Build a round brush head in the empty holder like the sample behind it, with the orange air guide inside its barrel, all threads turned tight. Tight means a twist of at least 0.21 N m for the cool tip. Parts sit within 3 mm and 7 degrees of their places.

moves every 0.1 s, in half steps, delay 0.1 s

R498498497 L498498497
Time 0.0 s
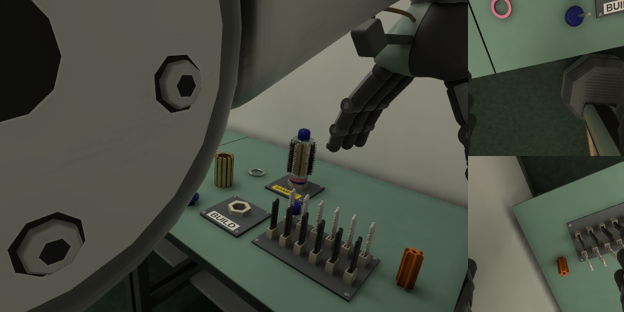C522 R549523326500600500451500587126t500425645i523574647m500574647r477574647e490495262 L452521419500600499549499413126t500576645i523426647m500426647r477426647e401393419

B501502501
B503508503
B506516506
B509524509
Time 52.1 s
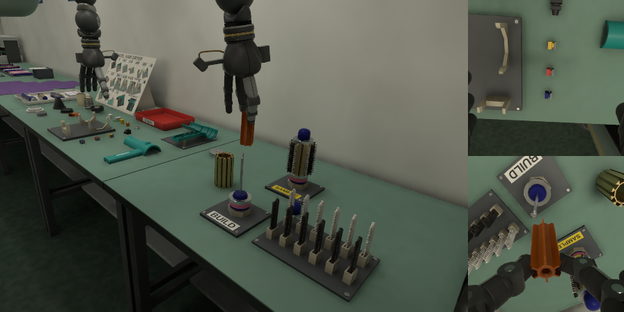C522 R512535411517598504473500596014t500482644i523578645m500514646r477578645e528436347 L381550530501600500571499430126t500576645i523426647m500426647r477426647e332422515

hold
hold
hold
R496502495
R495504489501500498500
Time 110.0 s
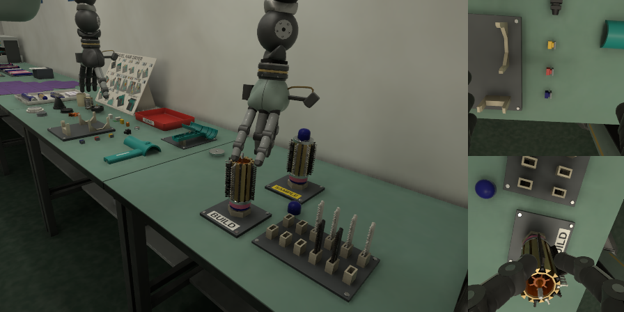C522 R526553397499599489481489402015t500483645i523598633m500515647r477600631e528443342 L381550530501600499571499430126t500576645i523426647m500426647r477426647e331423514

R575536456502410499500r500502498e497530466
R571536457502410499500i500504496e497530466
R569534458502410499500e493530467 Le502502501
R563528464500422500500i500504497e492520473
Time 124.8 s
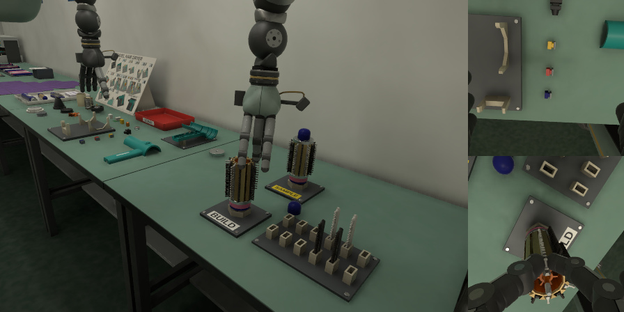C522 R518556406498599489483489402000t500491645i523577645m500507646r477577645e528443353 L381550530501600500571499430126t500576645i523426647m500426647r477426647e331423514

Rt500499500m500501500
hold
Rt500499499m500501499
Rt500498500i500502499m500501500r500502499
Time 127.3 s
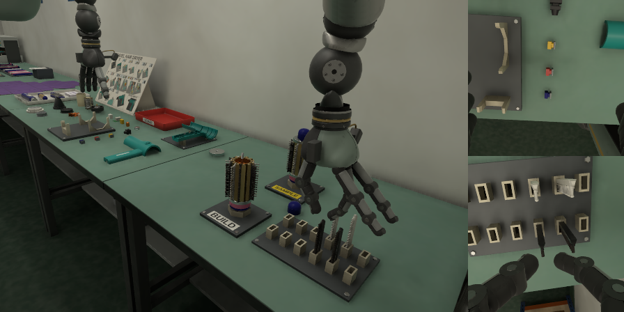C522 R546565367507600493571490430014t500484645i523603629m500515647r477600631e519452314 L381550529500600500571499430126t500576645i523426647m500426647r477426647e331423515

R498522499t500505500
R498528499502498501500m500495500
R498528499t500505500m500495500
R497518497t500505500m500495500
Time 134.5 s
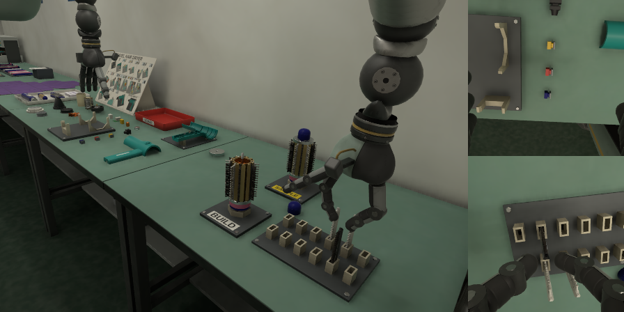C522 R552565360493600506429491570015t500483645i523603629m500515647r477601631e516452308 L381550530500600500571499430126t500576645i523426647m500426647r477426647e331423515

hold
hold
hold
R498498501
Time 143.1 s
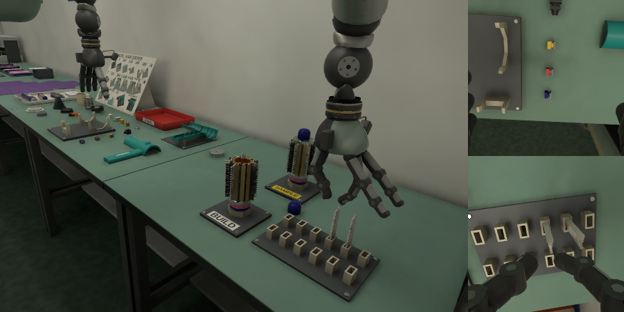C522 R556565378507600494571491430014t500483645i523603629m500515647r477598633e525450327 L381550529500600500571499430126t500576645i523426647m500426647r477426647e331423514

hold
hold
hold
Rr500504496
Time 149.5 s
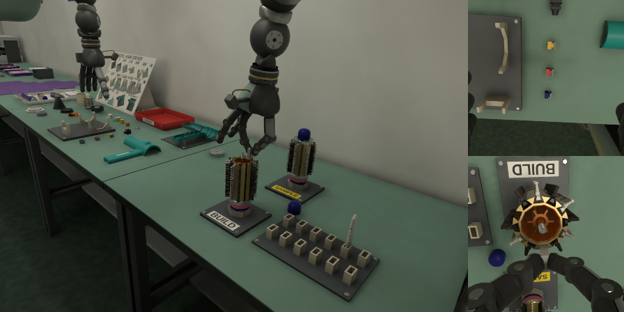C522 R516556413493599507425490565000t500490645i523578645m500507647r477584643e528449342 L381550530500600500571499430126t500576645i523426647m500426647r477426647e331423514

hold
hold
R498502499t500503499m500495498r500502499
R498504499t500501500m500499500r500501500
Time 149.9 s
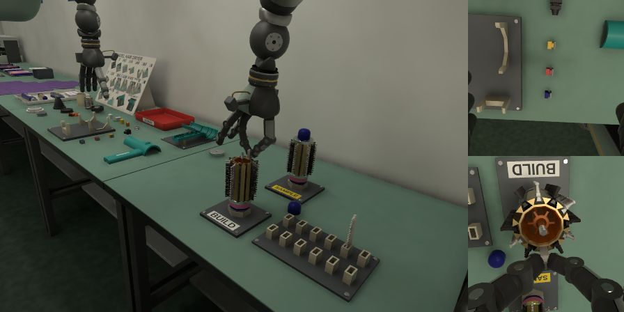C522 R515556413493599508425490565000t500490645i523578645m500507647r477584643e528449342 L381550530501600500571499430126t500576645i523426647m500426647r477426647e331423514

Rt500499500m500501500
R499500498
Rt500499499m500501499
Rt500498500i500502499m500501500
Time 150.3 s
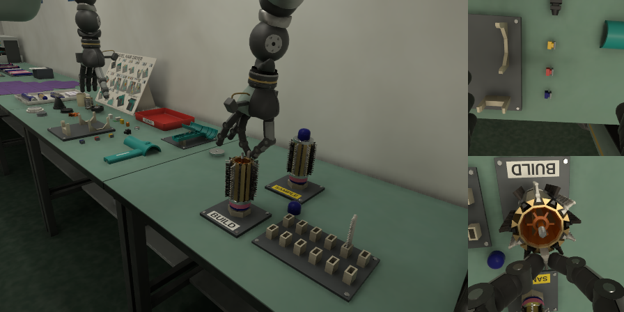C522 R515556413493599508425490565003t500489645i523578645m500509647r477585643e528450342 L381550530501600500571499430126t500576645i523426647m500426647r477426647e331423514

Rt500494500i500506497m500506500r500504498
R501490498t500493500i500514492m500507500r500511493
R503468497t500495500i500516491m500505500r500513491
R515458486499502498500t500498500i500515490r500508494
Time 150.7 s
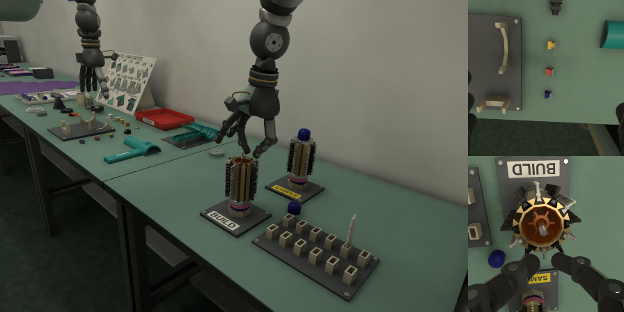C522 R516553413493599508425490565013t500483645i523589640m500514647r477592638e528449341 L381550530500600500571499430126t500576645i523426647m500426647r477426647e331423514

R542468459i500512491
R569484435500502500500i500506495r500506495
R589496419i500503497r500506494e483496432
R596504413500504500500e482496443
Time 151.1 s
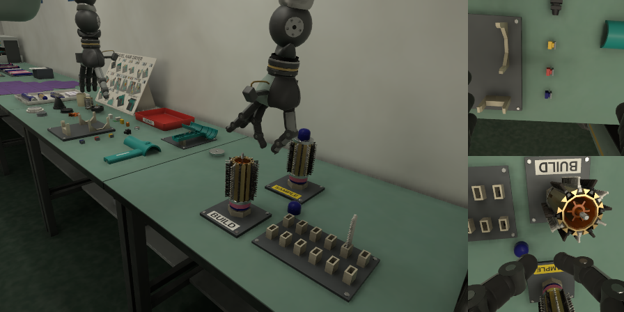C522 R529549401493599508426490566014t500483645i523597634m500515647r477600632e525447328 L381550530501600500571499430126t500576645i523426647m500426647r477426647e331423514

R594506413i500504497e483498453
R594508413498502501500
R593510416498502499500i500504496r500502498
R587520419499504498500i500504497
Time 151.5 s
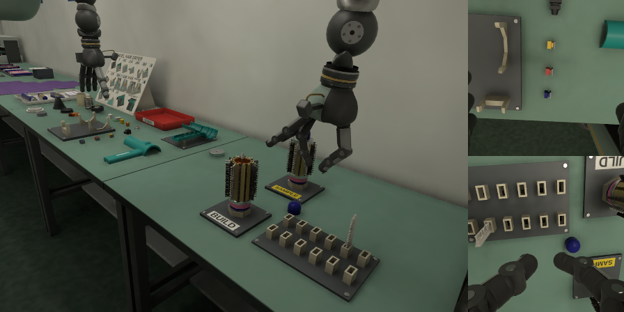C522 R550551382493600507427490568014t500483645i523598633m500515647r477598633e522447319 L381550529500600500571499430126t500576645i523426647m500426647r477426647e331423515

R569542435499504498500i500504496r500505496
R547558453i500503498
R525556476498502499500i500504496
R508540492
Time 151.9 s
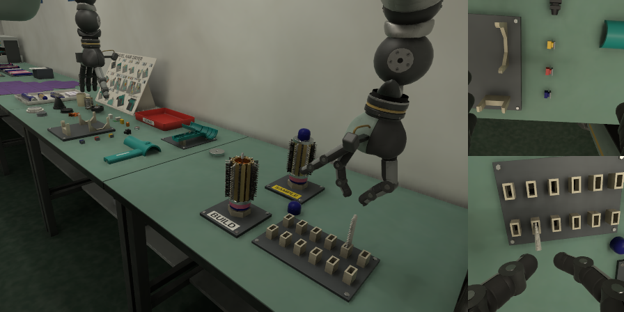C522 R562562372493600507429490570014t500483645i523599632m500515647r477601631e522451321 L381550529500600500571499430126t500576645i523426647m500426647r477426647e331423515

R499518498i500504497r500502498
hold
R496498499
Rr500502498
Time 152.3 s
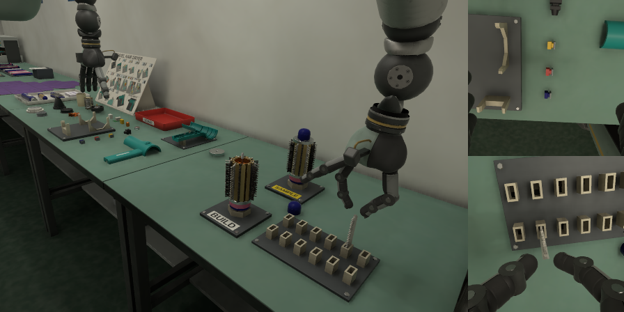C522 R562565371494600506429491570014t500483645i523603629m500515647r477601631e523452322 L381550529500600500571499430126t500576645i523426647m500426647r477426647e331423515

Rr500503497
Rt500501500m500498500r500502498
R498510501t500504500m500494500
R498522501t500505500
R498528501502498501500t500505500m500494499
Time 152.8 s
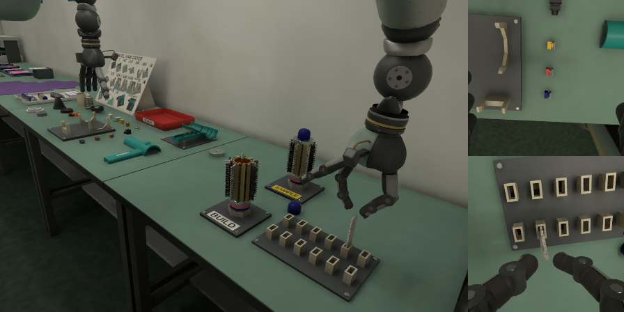C522 R562567372494600506429491570008t500485645i523603629m500511647r477600632e523453323 L381550529500600500571499430126t500576645i523426647m500426647r477426647e331423515

R498526501t500505500m500494499
R498516501t500505500m500495500
Rt500505500m500496500
R498498499t500502499i500499501m500496498
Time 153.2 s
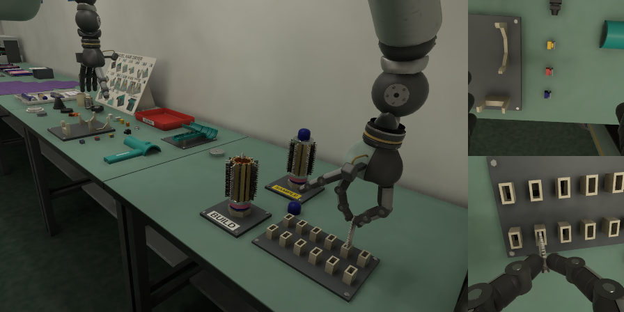C522 R562571372493599507428490569001t500489645i523603629m500508647r477600632e523455324 L381550529500600500571499430126t500576645i523426647m500426647r477426647e331423515

Rt500504497i500494505m500491494r500499500
Rt500505497m500489494r500495504
R498482501t500507497i500494505m500489495r500493505
R498458501i500494505m500490496r500495504e500476494
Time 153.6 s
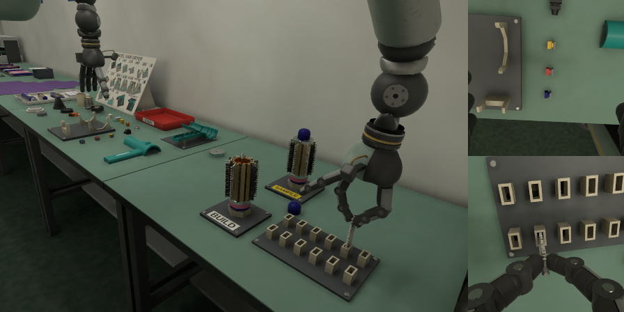C522 R562571372493599507428490569000t500489645i523598633m500506646r477595636e523454324 L381550529500600500571499430126t500576645i523426647m500426647r477426647e331423515

R498436501500490500500i500494505r500497502e497470488
R498420499500478500500i500493505r500499501
R488404503498464501500i500493505
R477390513498452501500i500496503r500498501
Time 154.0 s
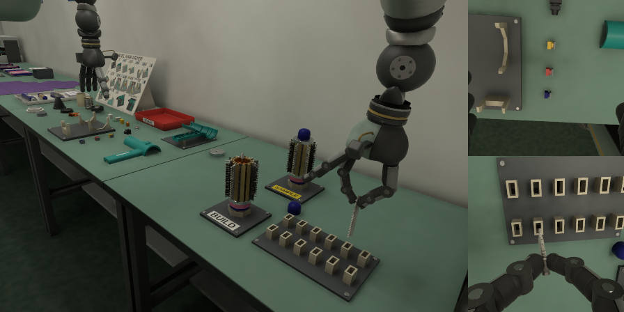C522 R561556372493600506421490561000t500490645i523591638m500507646r477590639e522447319 L381550529500600500571499430126t500576645i523426647m500426647r477426647e331423514

R452402528500444500500i500496502r500499501
R427418543500438500500i500499501
R404448552498442501500r500498501e504476513
R396474558498448501500i500498501r500499501
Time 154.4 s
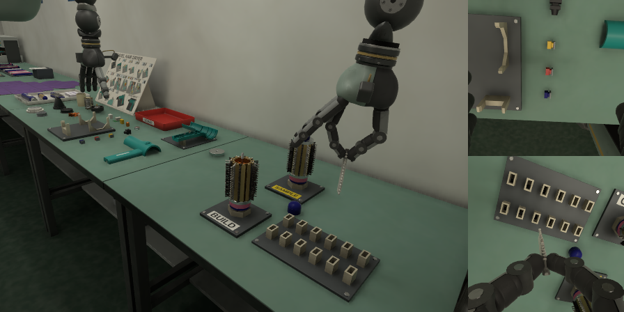C522 R550537379491600503403491523000t500490645i523588641m500507646r477589640e521442317 L381550529500600500571499430126t500576645i523426647m500426647r477426647e331423514

R392490559500452500500i500499500
R394498559501454502500r500499501
R401500553501458502500i500498501r500499500
R408500549501462502500i500496502r500501499e516486558
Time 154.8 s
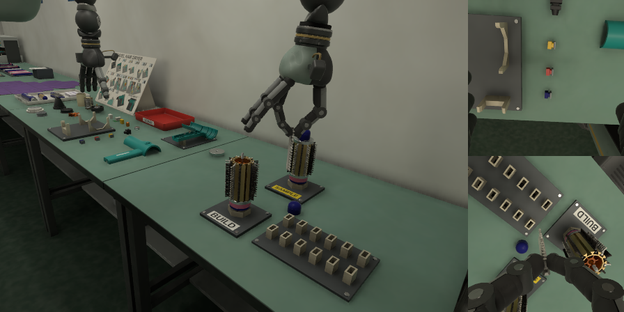C522 R527536392491600499401491487000t500490645i523586641m500507646r477587641e524440326 L381550530500600500571499430126t500576645i523426647m500426647r477426647e331423514

R428498539501470502500
R451498526501480502500
R472498512501490502500i500497502
hold
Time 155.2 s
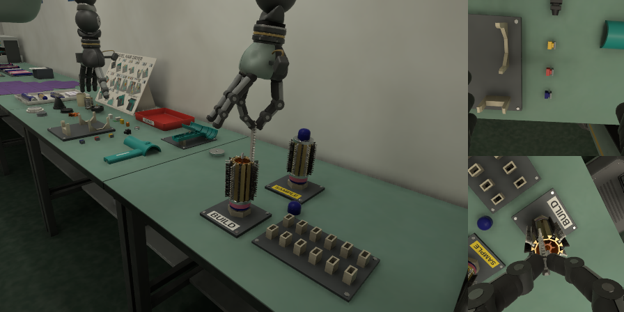C522 R513536399491600497406491468000t500490645i523582643m500507646r477584643e526438334 L381550530501600499571499430126t500576645i523426647m500426647r477426647e331423514

hold
hold
R501508498i500501499
R501516498
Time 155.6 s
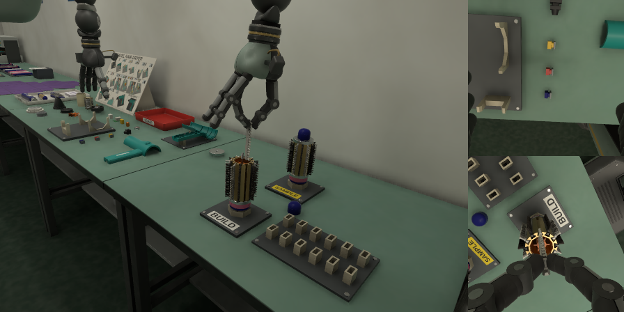C522 R513536399491600497406490468000t500490645i523580645m500507646r477584643e526439334 L381550529501600500571499430126t500576645i523426647m500426647r477426647e331423514

R499518498
R499520498i500499500
R499528498
R499540498i500497501
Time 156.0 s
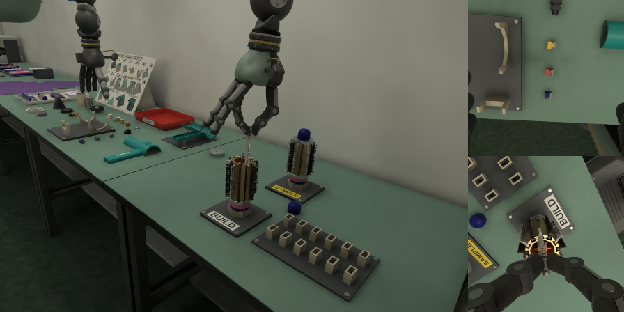C522 R513540400491600497406490468000t500490645i523581644m500507646r477584643e526441335 L381550530501600500571499430126t500576645i523426647m500426647r477426647e331423514

R499550498502500499500
R499556498
R499552496e504516515
R499542496
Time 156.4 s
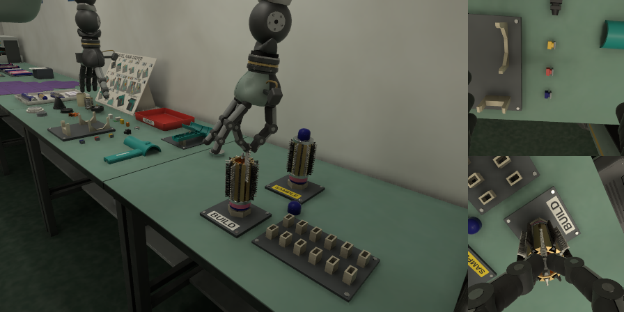C522 R513551400491600497406490468000t500490645i523578645m500507646r477584643e527445337 L381550530501600500571499430126t500576645i523426647m500426647r477426647e331423514

R499520498
R498506499
hold
hold
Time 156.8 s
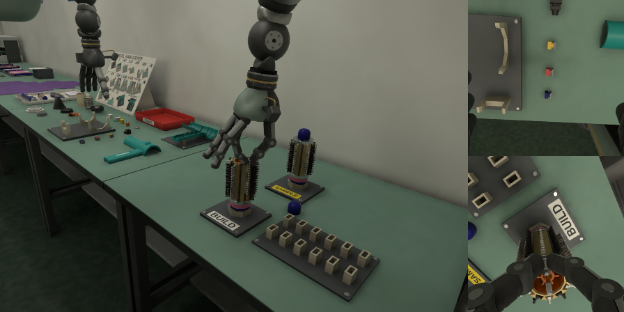C522 R513556399491600497406491468000t500490645i523578645m500507646r477584643e527446338 L381550530501600500571499430126t500576645i523426647m500426647r477426647e331423514

R499502498t500505499m500492497r500503498
R500504500t500502499m500497499r500501499
Rt500499500m500501500r500501500
hold
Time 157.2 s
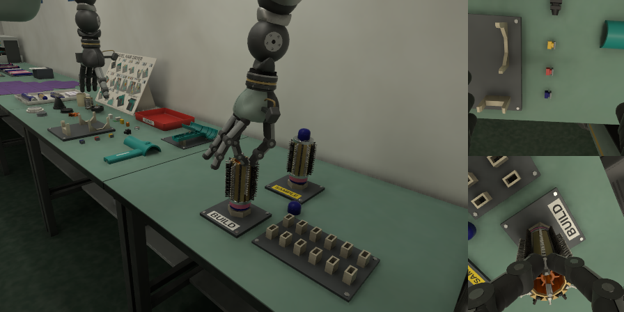C522 R513556400491600497406491468000t500490645i523578645m500507647r477583644e527447339 L381550530501600500571499430126t500576645i523426647m500426647r477426647e331423514

Rt500499500r500502499
Rt500499500m500501500
Rt500496500i500504498m500504500r500504498
R499492496t500498500m500503500
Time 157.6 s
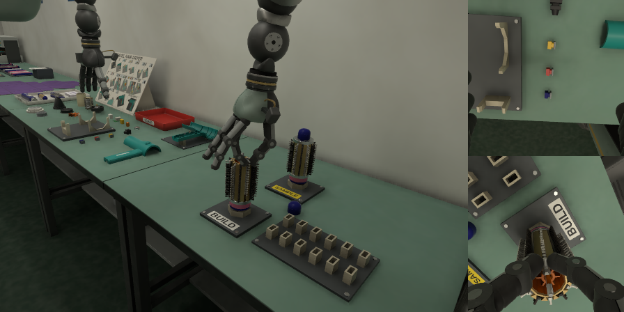C522 R513556400491600497406491468003t500488645i523578645m500509647r477585643e527447339 L381550530501600500571499430126t500576645i523426647m500426647r477426647e331423514

R499474496t500495500i500508496m500506500r500505497
R496464507500504500500t500492500i500514492m500508500r500510493
R489470536502510501500t500489500i500516490m500510500r500508495
R484482567504512501500t500488500i500514490m500512500r500511492
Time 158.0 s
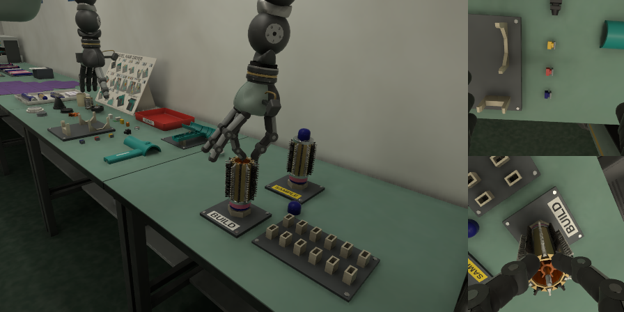C522 R513551401491600498405491470015t500483645i523589639m500515647r477591639e527444339 L381550529501600500571499430126t500576645i523426647m500426647r477426647e331423514

R478496593506514498500t500487500i500510493m500512500r500508493
R477508604504514499500t500487500i500506495m500513500
R474512607504514499500t500487500i500504497m500512500r500507494e499504606
R474510607506514498500t500487500m500512500e495506599
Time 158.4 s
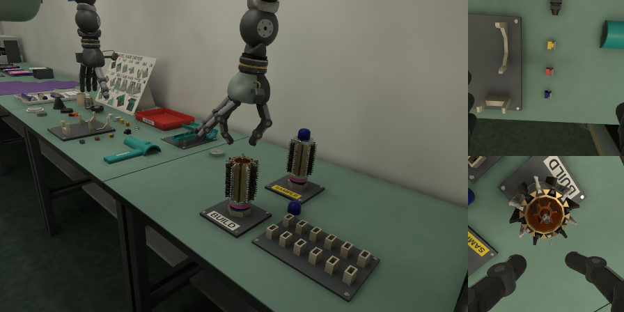C522 R509551422491600502402492480043t500469645i523601631m500529647r477596634e528445359 L381550530500600500571499430126t500576645i523426647m500426647r477426647e331423514

R475510605508514498500t500487500m500512500
R475510603508514498500t500489500m500511500
R477510602506514498500
R478510606506514498500
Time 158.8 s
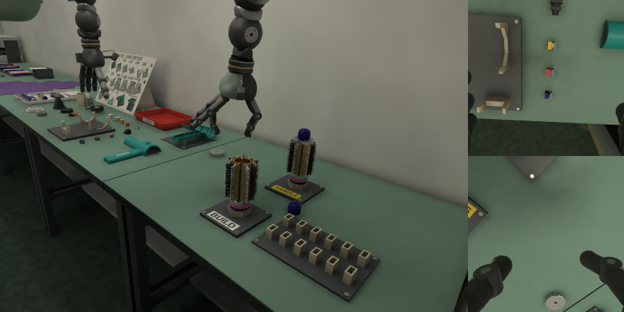C522 R503554445493600507401494490069t500456645i523603629m500542647r477602630e525449378 L381550530501600500571499430126t500576645i523426647m500426647r477426647e331423514

R476510606505514496500
R476510606505516496500e456516589
R475512605505516496500e450518589
R477516602507516496500e445522586
